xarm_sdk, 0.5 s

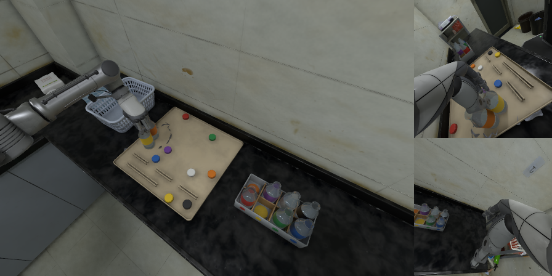R 631 -150 1206, 0 0 -100, 100 0 0, 104, tips 9 -10 133, 25 112 135, 7 113 135, -11 113 131. L 500 641 887, 0 0 -100, -27 96 0, 18, tips 16 -32 134, 26 -64 135, 7 -68 135, -11 -44 65. Base. Camera 451 71 1470, 33 50 -80, 81 -58 -3
right.set_servo_cartesian([631.2, -150.2, 1206.4, -179.9, 0.1, 90.0])
right.set_gripper_position(850)
right.move_thumb(8.8, -9.9, 133.1)
right.move_index(24.9, 112.2, 134.9)
right.move_middle(6.5, 112.7, 135.3)
right.move_ring(-11.4, 113.1, 131.3)
left.set_servo_cartesian([499.8, 640.6, 887.3, 179.9, 0.1, -164.1])
left.set_gripper_position(150)
left.move_thumb(15.5, -31.8, 133.6)
left.move_index(25.5, -64.4, 135.3)
left.move_middle(6.6, -68.1, 134.7)
left.move_ring(-10.5, -43.6, 65.2)
base.move(0.0, 0.0, 0.0)

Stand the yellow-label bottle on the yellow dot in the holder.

right.set_servo_cartesian([631.1, -150.4, 1206.5, -179.9, 0.0, 90.0])
left.set_servo_cartesian([503.3, 631.6, 907.6, 179.9, 0.1, -164.1])
left.set_gripper_position(24)
left.move_thumb(17.5, -52.5, 126.8)
left.move_index(23.5, -53.5, 131.4)
left.move_middle(6.6, -58.1, 130.7)
left.move_ring(-10.6, -45.0, 61.2)
base.move(-0.1, 0.0, 0.0)
